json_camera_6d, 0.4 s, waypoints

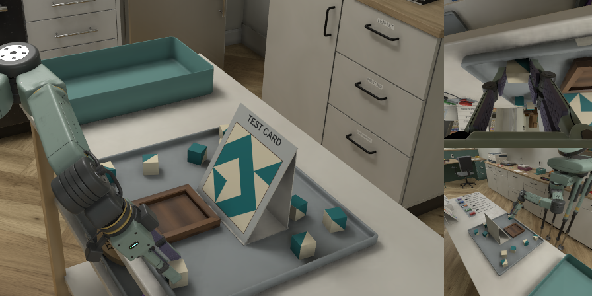R -95 211 1124, 50 62 60, -32 -51 80, 34. Base. Camera 828, 4 -84 -53
{"arm": {"position": [-0.095, 0.211, 1.124], "rotation": [-0.804, 0.591, 0.063, -0.316, -0.514, 0.798], "gripper": 0.034}, "base": [0.000, 0.000, 0.000]}

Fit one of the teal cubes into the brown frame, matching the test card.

{"arm": {"position": [-0.094, 0.205, 1.121], "rotation": [-0.808, 0.587, 0.040, -0.332, -0.511, 0.793], "gripper": 0.001}, "base": [0.000, 0.000, 0.000]}
